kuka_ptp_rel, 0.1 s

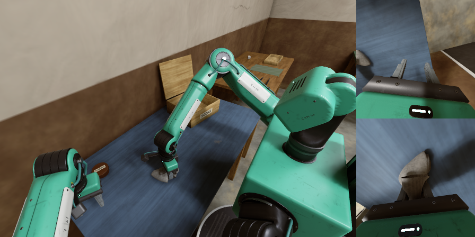R joints 127 -8 -125 102 -52 51 21, 444 113 817, -1 0 -100, 89 -46 -1, 32. L joints 130 70 -117 109 -74 96 -170, 502 415 952, -1 -2 -100, 45 89 -2, 50. Torso joints 465. Base. Camera 139 441 1473, 48 -64 -61, -81 -59 -1

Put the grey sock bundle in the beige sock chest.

R: PTP_REL {A1 0.18, A2 0.17, A3 0.20, A4 0.02, A5 0.14, A6 0.25, A7 -0.09}
R: GRIP(30.6)
